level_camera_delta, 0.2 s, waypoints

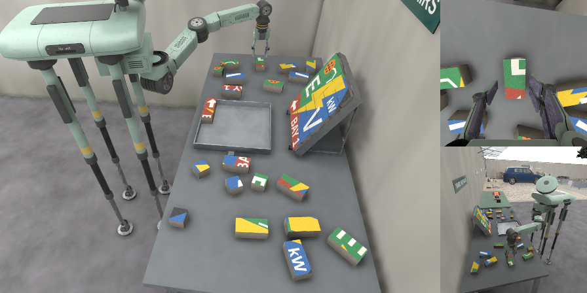R 215 768 1528, 0 100 0, 100 0 -1, 61. Base. Camera 858, -1 71 71, 100 2 0

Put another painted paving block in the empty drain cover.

R505530495500499500500 B500500500
